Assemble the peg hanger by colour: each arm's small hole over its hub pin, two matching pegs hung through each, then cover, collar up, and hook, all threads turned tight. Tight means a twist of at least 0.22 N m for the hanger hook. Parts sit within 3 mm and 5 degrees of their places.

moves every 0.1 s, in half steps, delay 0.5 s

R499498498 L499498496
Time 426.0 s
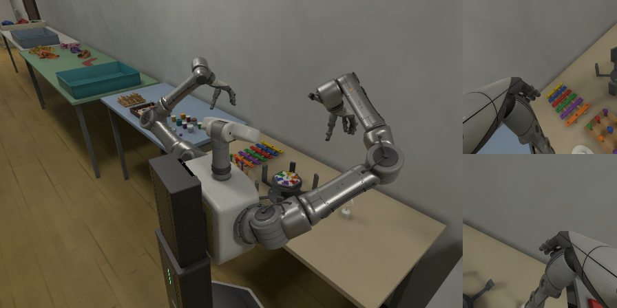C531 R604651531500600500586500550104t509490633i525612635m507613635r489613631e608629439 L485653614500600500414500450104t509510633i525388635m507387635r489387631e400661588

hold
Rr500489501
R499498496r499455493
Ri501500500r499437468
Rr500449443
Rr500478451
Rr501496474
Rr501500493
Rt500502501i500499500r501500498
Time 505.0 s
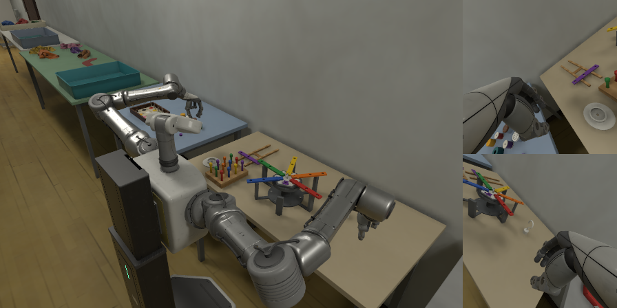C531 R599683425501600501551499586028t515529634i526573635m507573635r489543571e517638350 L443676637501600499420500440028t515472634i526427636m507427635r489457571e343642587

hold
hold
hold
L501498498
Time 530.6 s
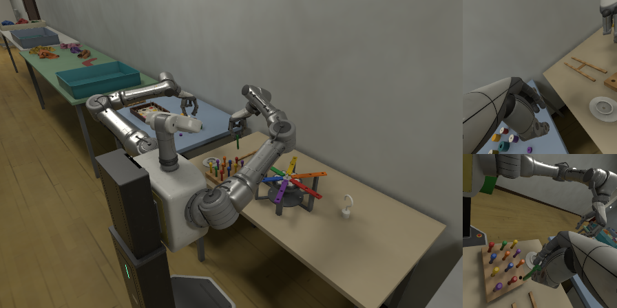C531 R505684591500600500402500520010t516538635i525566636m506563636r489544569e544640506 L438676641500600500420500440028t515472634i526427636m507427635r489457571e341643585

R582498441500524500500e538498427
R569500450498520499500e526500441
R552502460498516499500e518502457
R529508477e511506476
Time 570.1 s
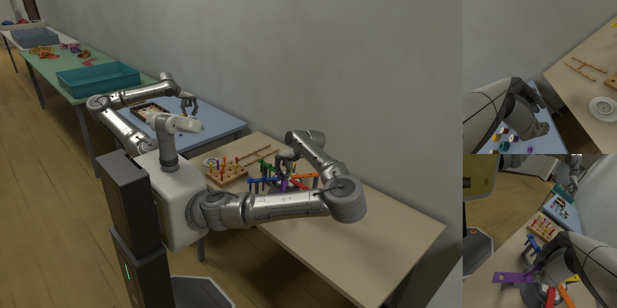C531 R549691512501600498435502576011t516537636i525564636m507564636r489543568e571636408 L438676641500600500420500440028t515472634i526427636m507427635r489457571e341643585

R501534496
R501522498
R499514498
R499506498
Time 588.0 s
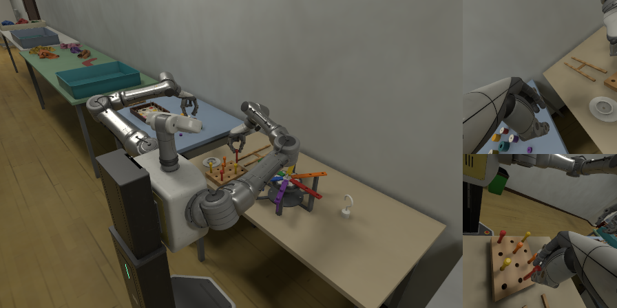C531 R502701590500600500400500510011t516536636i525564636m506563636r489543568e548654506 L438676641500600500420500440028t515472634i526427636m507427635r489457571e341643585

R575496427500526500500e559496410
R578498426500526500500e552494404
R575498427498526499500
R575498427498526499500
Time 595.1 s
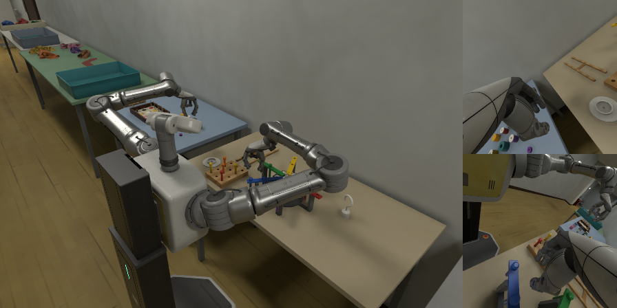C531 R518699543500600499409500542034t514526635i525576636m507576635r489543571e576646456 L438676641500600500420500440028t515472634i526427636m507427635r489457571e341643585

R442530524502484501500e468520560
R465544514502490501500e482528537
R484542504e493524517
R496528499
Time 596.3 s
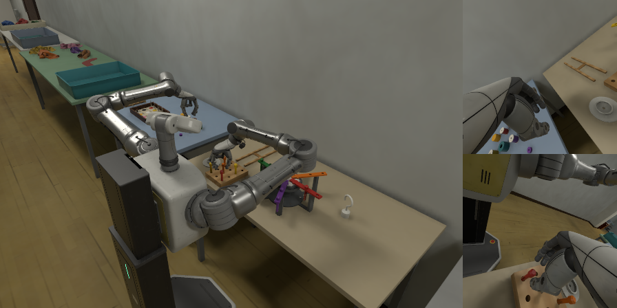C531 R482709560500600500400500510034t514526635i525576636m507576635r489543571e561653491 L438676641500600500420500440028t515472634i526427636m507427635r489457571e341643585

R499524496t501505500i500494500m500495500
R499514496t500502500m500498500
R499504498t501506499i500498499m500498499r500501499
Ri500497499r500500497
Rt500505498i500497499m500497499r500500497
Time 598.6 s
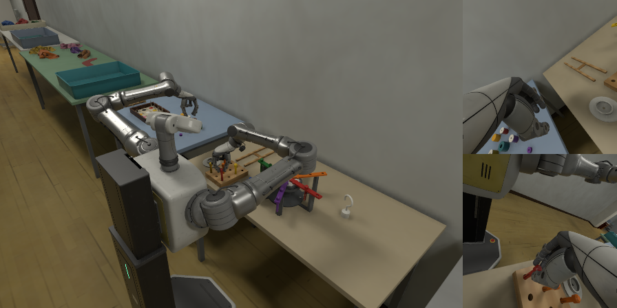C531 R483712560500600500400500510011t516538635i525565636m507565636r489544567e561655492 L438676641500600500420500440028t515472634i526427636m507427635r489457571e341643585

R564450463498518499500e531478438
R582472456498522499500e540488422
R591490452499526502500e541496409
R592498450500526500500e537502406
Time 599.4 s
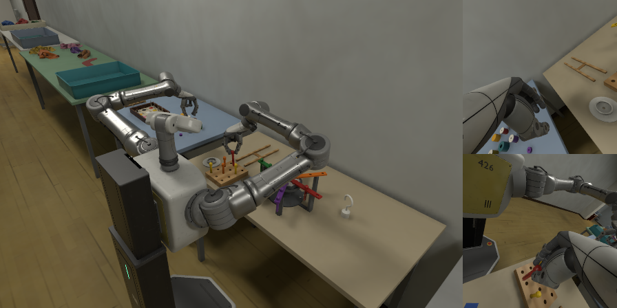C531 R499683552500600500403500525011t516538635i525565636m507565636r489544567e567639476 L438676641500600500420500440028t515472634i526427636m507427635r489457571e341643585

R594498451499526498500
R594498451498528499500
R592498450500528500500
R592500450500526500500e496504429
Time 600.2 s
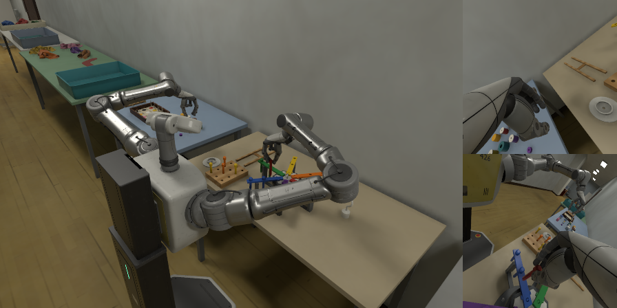C531 R541683531499600500422499562011t516538635i525565636m507565636r489544567e577641434 L438676641500600500420500440028t515472634i526427636m507427635r489457571e341643585

R591500452498526499500
R585498454499524498500
R570500461501520498500
R556502469501516498500
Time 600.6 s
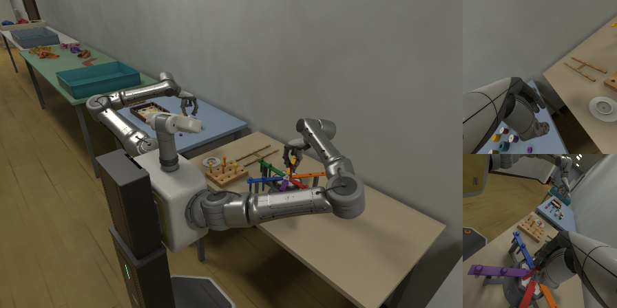C531 R562683520500600500436499577011t516538635i525565636m507565636r489544567e575642418 L438676641500600500420500440028t515472634i526427636m507427635r489457571e341643585

R534508482499510498500
R513512489498504499500
R503508495500502500500
hold
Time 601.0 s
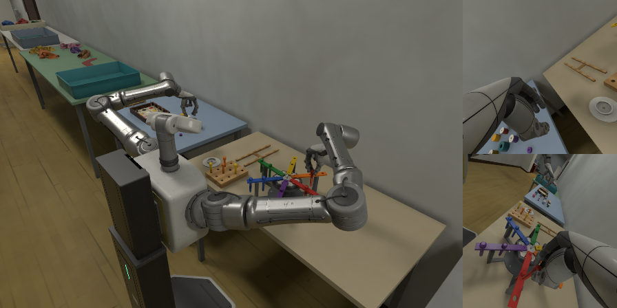C531 R581683511499600500451499587011t516538635i525565636m507565636r489544567e573643408 L438676641500600500420500440028t515472634i526427636m507427635r489457571e341643585

hold
hold
hold
R492506490502500501500
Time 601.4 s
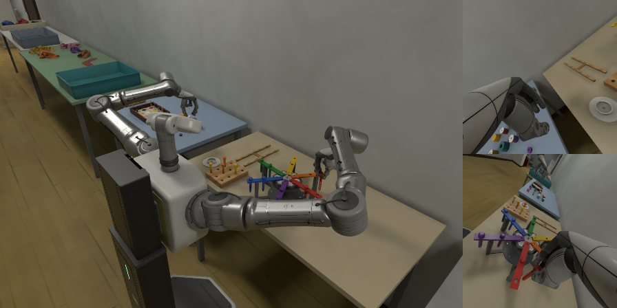C531 R588686507500600500457500590011t516538635i525565636m507565636r489544567e572644404 L438676641500600500420500440028t515472634i526427636m507427635r489457571e341643585

R489512480506500502500
R491512481506500502500
R493510486506500502500
R496508493
R499506498
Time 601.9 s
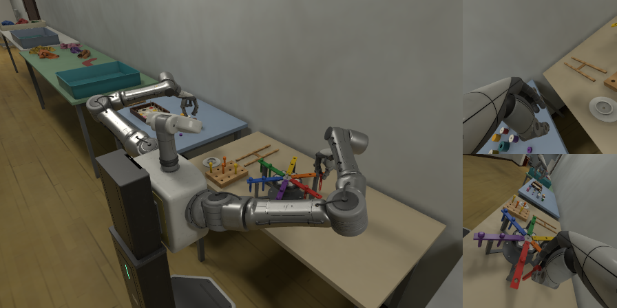C531 R588686507500600500457500590011t516538635i525565636m507565636r489544567e572644404 L438676641500600500420500440028t515472634i526427636m507427635r489457571e341643585

R501506498
R499508498
R499514498
R499520498e501500502
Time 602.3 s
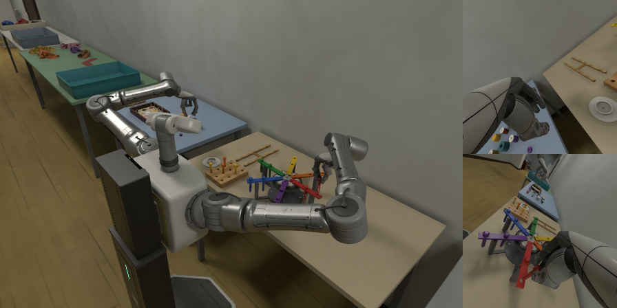C531 R586689504499600504457496590011t516538635i525565636m507565636r489544567e571645399 L438676641500600500420500440028t515472634i526427636m507427635r489457571e341643585

R499530498
R499538498
R499544498
R499542498
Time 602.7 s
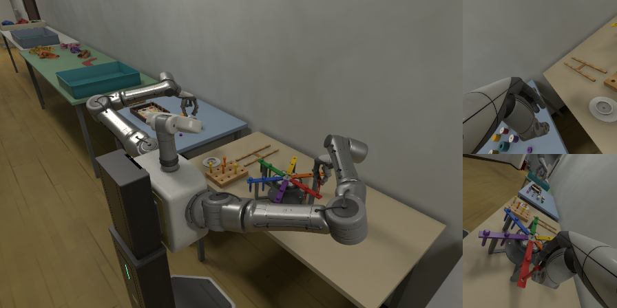C531 R586691504499600504457495590011t516538635i525565636m507565636r489544567e571646399 L438676641500600500420500440028t515472634i526427636m507427635r489457571e341643585

R499534498
R499522498
R499512498
R499506498
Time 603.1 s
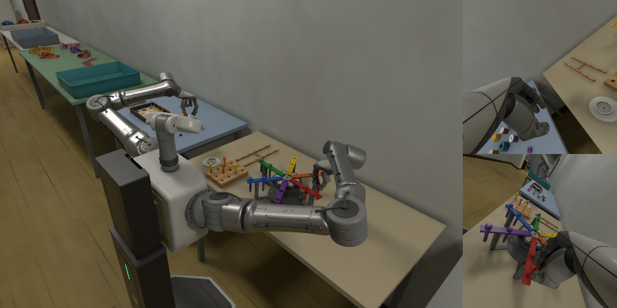C531 R586698504499600504457496590011t516538635i525565636m507565636r489544567e571647398 L438676641500600500420500440028t515472634i526427636m507427635r489457571e341643585

hold
hold
hold
R500500500t500501500i500499500m500499500
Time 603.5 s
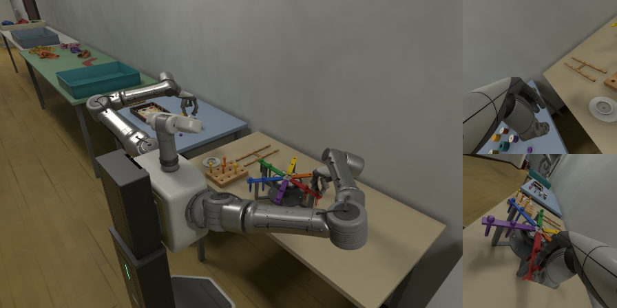C531 R586705504499600504457496590011t516538635i525565636m507565636r489544567e571650398 L438676641500600500420500440028t515472634i526427636m507427635r489457571e341643585

Rt500501500i500499500m500499500
R499500498t500499500i500501500m500501500
hold
R499488498t500499500i500502500m500502500
R498476499t500498500i500502500
R493466502t499495500i500505500m500505500
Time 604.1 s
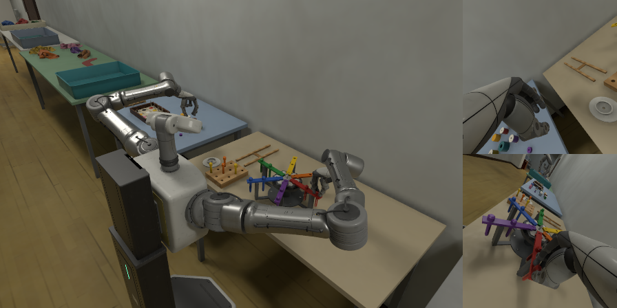C531 R586706504499600504457496590011t516538635i525565636m507565636r489544567e572650398 L438676641500600500420500440028t515472634i526427636m507427635r489457571e341643585

R483464510500502500500t499492499i500507499m500507499r500500502
R462474525500506500500t499491499i500508499m500508499r500500503e501482513
R442490538500508500500r500500503
R424498552500510500500i500502500r500500502
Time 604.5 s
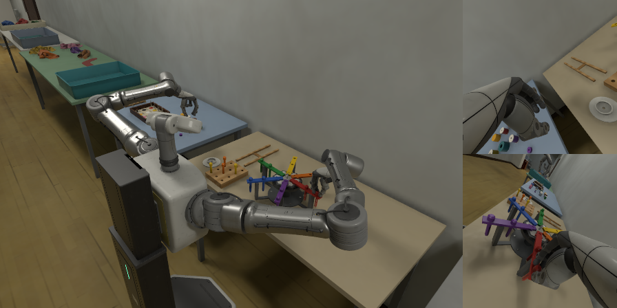C531 R586705504499600504457496590014t516536635i525566636m507566636r489544567e571650398 L438676641500600500420500440028t515472634i526427636m507427635r489457571e341643585

R412498559500514500500
R407498562500514500500r500500501
R407498562500514500500e514486556
R409500563500514500500
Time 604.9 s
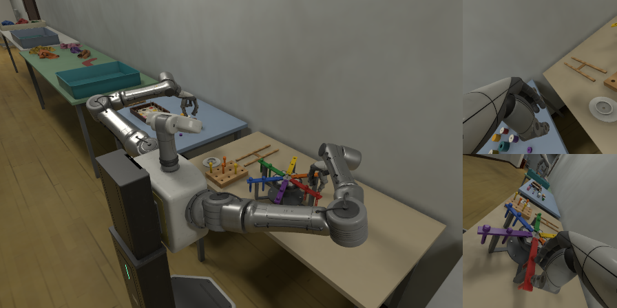C531 R582699507499600504459496591028t515529634i525573635m507574636r489543569e571647399 L438676641500600500420500440028t515472634i526427636m507427635r489457571e341643585

R409498563500514500500
R409498563500514500500
R409500561502514501500
R409500561502514501500
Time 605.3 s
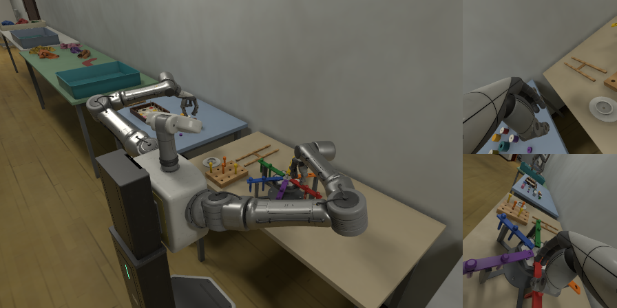C531 R564699519499600503468497595034t515526634i525576635m507576635r489543571e574645407 L438676641500600500420500440028t515472634i526427636m507427635r489457571e341643585

R409498561500514500500e500498608
R409498563500514500500e492496616
R409498563500514500500e486500616
R409498561502514501500e475500617
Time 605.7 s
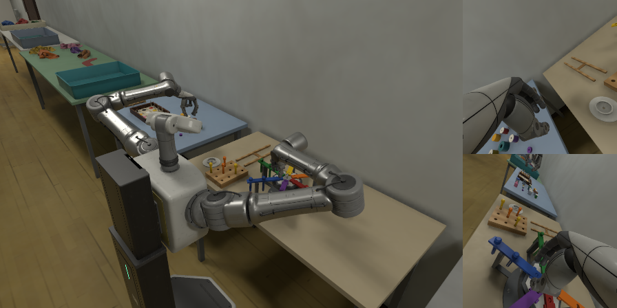C531 R544699534500600502478498598034t514526634i525576635m507576635r489543571e577643424 L438676641500600500420500440028t515472634i526427636m507427635r489457571e341643585

R410498559502514501500e465498615
R409498561499514502500e454494616
R409500561499512502500e445494612
R414504558500512500500
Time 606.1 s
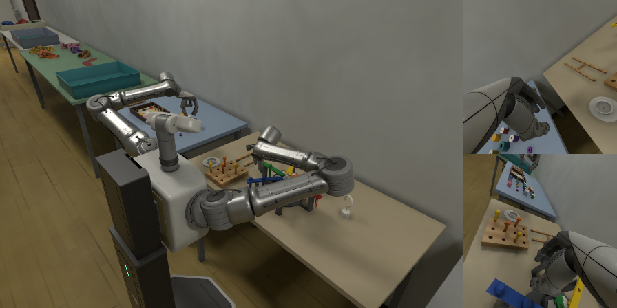C531 R523699548501600501489499599034t514526634i525576635m507576635r489543571e576643448 L438676641500600500420500440028t515472634i526427636m507427635r489457571e341643585

R422512554500512500500
R440530540502510501500
R460546525502506501500
R483542508
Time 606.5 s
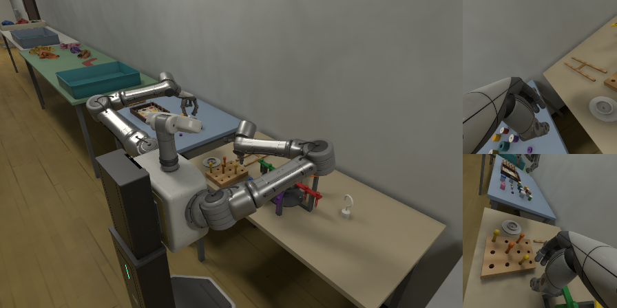C531 R503699562500600500500500600034t514526634i525575635m507576635r489543571e568641474 L438676641500600500420500440028t515472634i526427636m507427635r489457571e341643585

R496530501
R499514498
hold
hold
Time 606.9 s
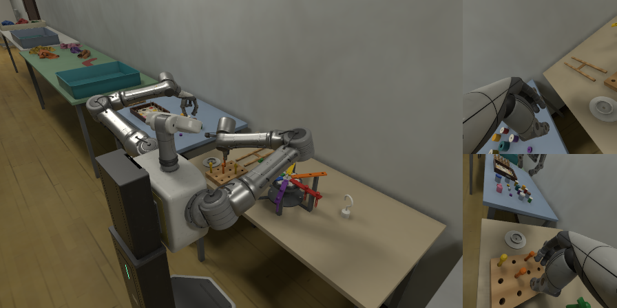C531 R486702574500600499509501600034t514526634i525576635m507576635r489543571e556642494 L437676641500600500420500440028t515472634i526427636m507427635r489457571e341643585

hold
R501512496t500501500i500499500m500498500
R501524496t501504500i500495500m500494500
R501528496t501508500i500492500m500491500
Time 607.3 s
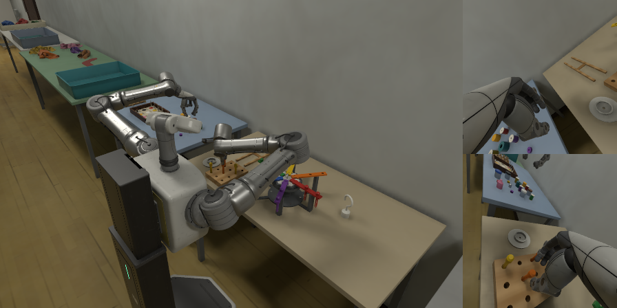C531 R484709575500600500510500600034t514526634i525575635m507576635r489543571e554648498 L438676641500600500420500440028t515472634i526427636m507427635r489457571e341643585

R501524498t502510501i500490500m500490500e498514506
R499514498t501509501i500495500m500494500
Rt500503500i500495500m500496500
Ri500499500m500499500
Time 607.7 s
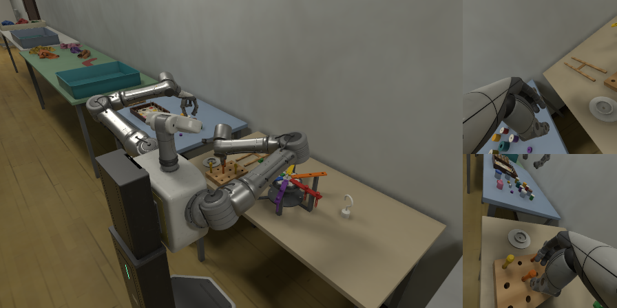C531 R484710575500600500509500600033t515526634i525575635m507576635r489543571e555649498 L438676641500600500420500440028t515472634i526427636m507427635r489457571e341643585

Rt500504498i500498499m499497498r500500499
Rt501503500i500499500m499498500r500500498
Rt500501500
hold
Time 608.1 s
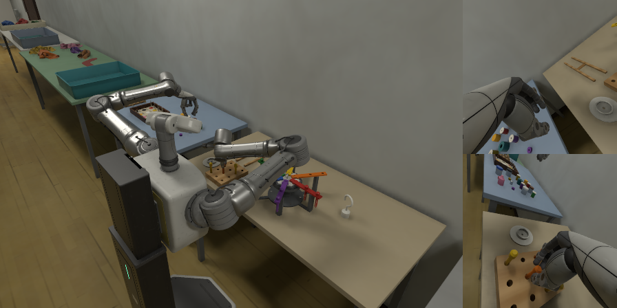C531 R484716575500600500509500600013t516536635i525565635m507565636r489543571e555652499 L438676641500600500420500440028t515472634i526427636m507427635r489457571e341643585

Rt500501500i499499500m500498500
Ri499499500m500497499
hold
hold
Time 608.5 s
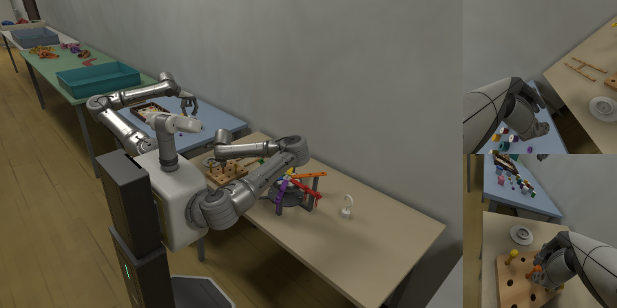C531 R484716575500600500509500600011t516536634i526564635m506564635r489544570e555652499 L438676641500600500420500440028t515472634i526427636m507427635r489457571e341643585

hold
hold
hold
R501488496
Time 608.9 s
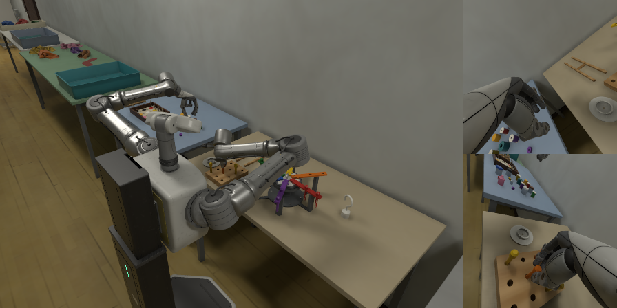C531 R484716575500600500509500600011t516535635i525564636m506562636r489543569e555652499 L438676641500600500420500440028t515472634i526427636m507427635r489457571e341643585

R501476496
R501454498
R499434498
R501414498
R505402495e491432479
R521406491e501436467
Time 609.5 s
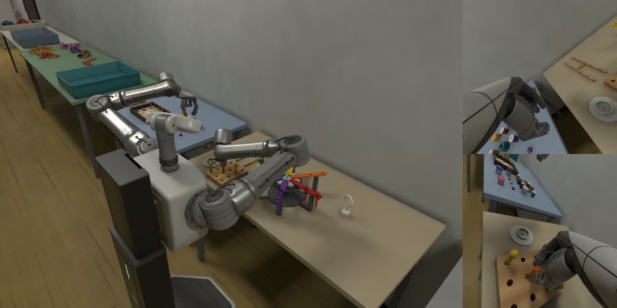C531 R484715575500600500509500600011t516535635i525564636m506562636r489543569e555651499 L438676641500600500420500440028t515472634i526427636m507427635r489457571e341643585

R541420484
R566446476500502500500
R586470473
R595486470
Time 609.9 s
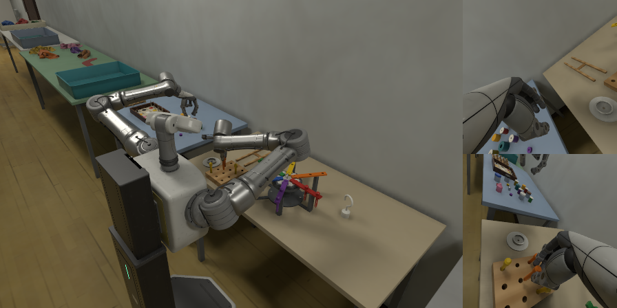C531 R484702575500600500509500600011t516535635i525564636m506562636r489543569e554642496 L438676641500600500420500440028t515472634i526427636m507427635r489457571e341643585

R598496468
R598498468500502500500
R598498468e531508430
R599500469
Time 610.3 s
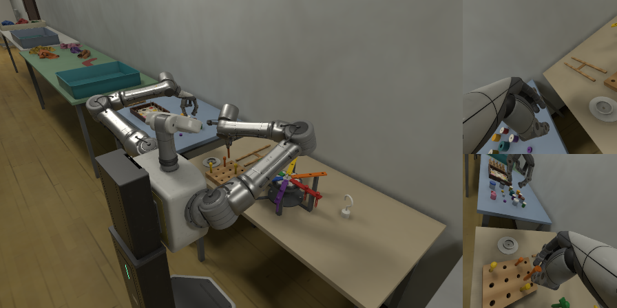C531 R493685573500600500510500599011t516535635i525564636m506562636r489543569e558632486 L438676641500600500420500440028t515472634i526427636m507427635r489457571e341643585

R598498468501502498500
R598498468
R599498469498502499500
R598500468498502499500
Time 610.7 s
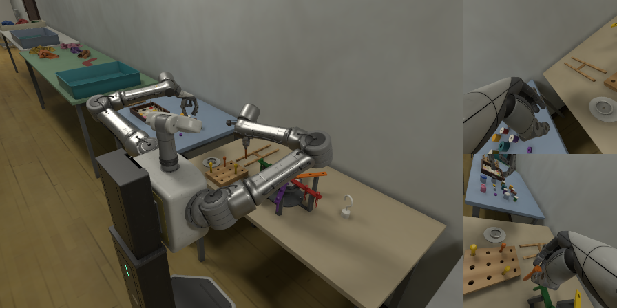C531 R514683567499600500511500599011t516535635i525564636m506562636r489543569e568635470 L438676641500600500420500440028t515472634i526427636m507427635r489457571e341643585

R598498468
R598498468501502498500
R598498468e505508458
R598498468500502500500e503506464
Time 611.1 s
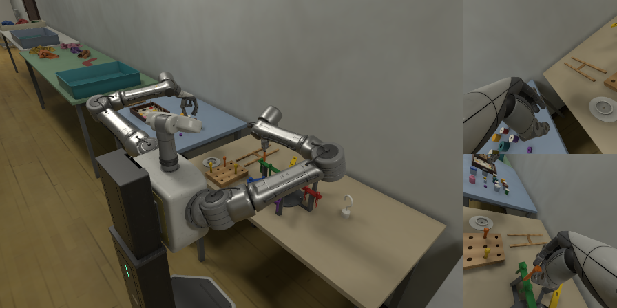C531 R536683560500600501512499599011t516535635i525564636m506562636r489543569e574638454 L438676641500600500420500440028t515472634i526427636m507427635r489457571e341643585

R593498471e504510470
R577500475e503510480
R559502481
R535506486501502498500
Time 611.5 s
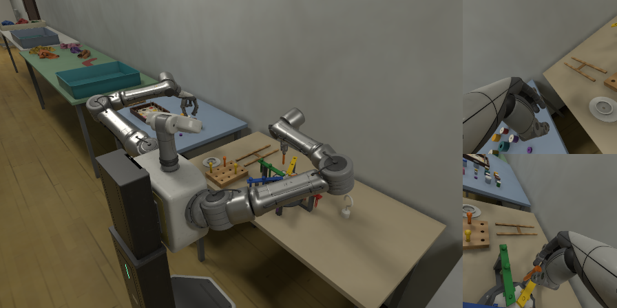C531 R558683554500600500513500599011t516535635i525564636m506562636r489543569e576641442 L438676641500600500420500440028t515472634i526427636m507427635r489457571e341643585

R515512492
R503510495
hold
hold
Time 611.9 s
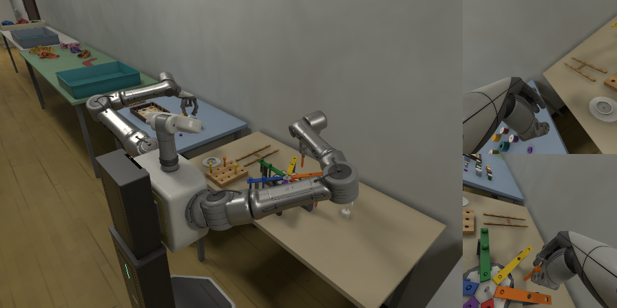C531 R578684548499600500514500599011t516535635i525564636m506562636r489543569e577643435 L438676641500600500420500440028t515472634i526427636m507427635r489457571e341643585

hold
hold
R509504484501500502500
R516510471503500503500
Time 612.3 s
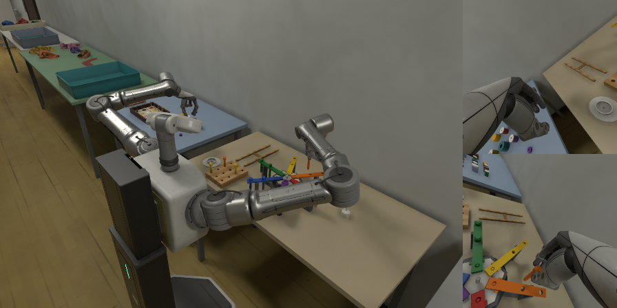C531 R583686547500600500514500599011t516535635i525564636m506562636r489543569e578644433 L438676641500600500420500440028t515472634i526427636m507427635r489457571e341643585

R514512473505500503500
R509512482505500505500
R503508490
R501506496
R499506498
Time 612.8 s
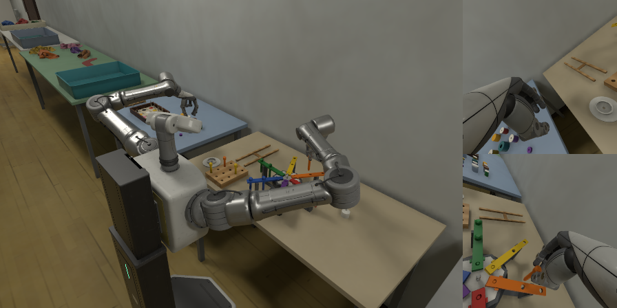C531 R584687545499600501514499599011t516535635i525564636m506562636r489543569e578645432 L438676641500600500420500440028t515472634i526427636m507427635r489457571e341643585

R499508498
R501512498
R501520498
R499530498
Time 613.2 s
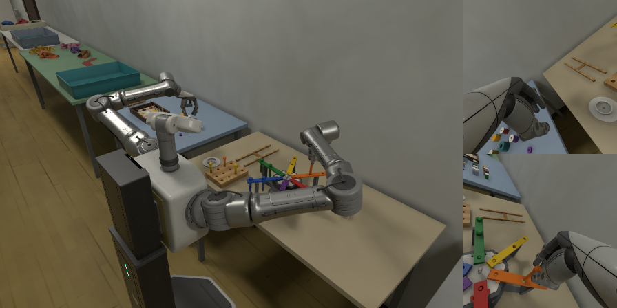C531 R586689542497600503514497599011t516535635i525564636m506562636r489543569e578647427 L438676641500600500420500440028t515472634i526427636m507427635r489457571e341643585

R499540496
R499544496
R499542496e502514499
R499532496
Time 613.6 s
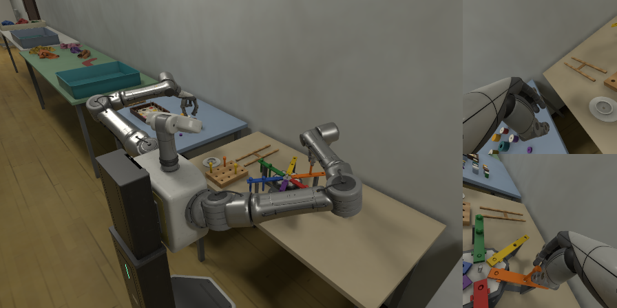C531 R586692542497600503514497599011t516535635i525564636m506562636r489543569e578648427 L438676641500600500420500440028t515472634i526427636m507427635r489457571e341643585

R501520498
R501514498
R501508498
hold
